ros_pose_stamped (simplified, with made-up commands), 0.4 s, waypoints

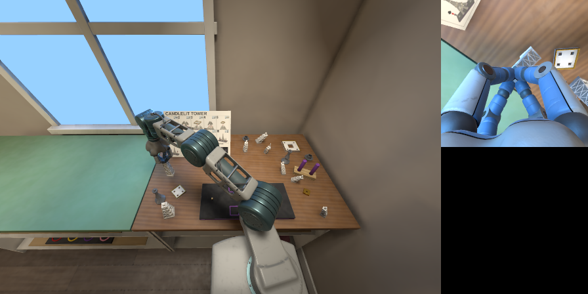R 535 471 144, 3 3 -100, -100 7 -3, 2, tips 0 -10 156, 11 0 157, 0 11 157, -9 0 157. Base. Head 0 45. Camera 22 162 755, 71 0 -71, 0 -100 0
pose: {position: {x: 0.5354, y: 0.4706, z: 0.1444}, orientation: {x: -0.682, y: 0.731, z: 0.000, w: 0.022}}
gripper: {position: 0.0015}
thumb: {thumb_x: 0.0000, thumb_y: -0.0096, thumb_z: 0.1565}
index: {index_x: 0.0111, index_y: 0.0000, index_z: 0.1568}
middle: {middle_x: 0.0000, middle_y: 0.0109, middle_z: 0.1572}
ring: {ring_x: -0.0094, ring_y: 0.0000, ring_z: 0.1567}
base: {forward: 0.0000, left: 0.0000, turn_left: 0.000}
head: {pan: 0.001, tilt: 0.788}

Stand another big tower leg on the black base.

pose: {position: {x: 0.5111, y: 0.3990, z: 0.1462}, orientation: {x: -0.458, y: 0.889, z: 0.004, w: 0.013}}
gripper: {position: 0.0000}
thumb: {thumb_x: 0.0000, thumb_y: 0.0237, thumb_z: 0.1302}
index: {index_x: -0.0358, index_y: 0.0000, index_z: 0.1099}
middle: {middle_x: 0.0000, middle_y: -0.0369, middle_z: 0.1093}
ring: {ring_x: 0.0364, ring_y: 0.0000, ring_z: 0.1099}
